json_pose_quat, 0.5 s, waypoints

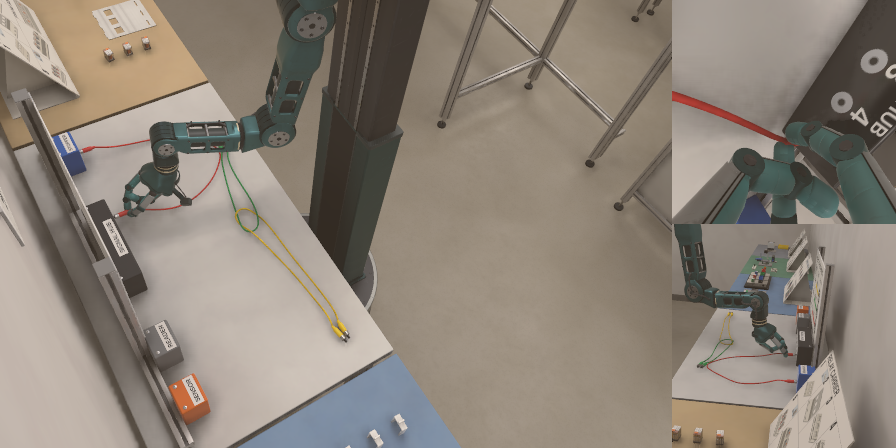R 504 -97 899, 72 0 -70, 70 -1 72, 17, tips 0 30 106, 9 5 154, -9 5 154. Base. Camera 649 864 2256, -36 -41 -84, -84 53 10
{"arm": {"position": [0.504, -0.097, 0.899], "rotation": [0.277, 0.653, 0.649, 0.275], "gripper": 0.017, "thumb": [0.000, 0.030, 0.106], "index": [0.009, 0.005, 0.154], "middle": [-0.009, 0.005, 0.154]}, "base": [0.000, 0.000, 0.000]}

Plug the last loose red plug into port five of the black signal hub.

{"arm": {"position": [0.515, -0.095, 0.902], "gripper": 0.002, "thumb": [0.000, 0.029, 0.105], "index": [0.005, 0.003, 0.151], "middle": [-0.005, 0.003, 0.150]}}
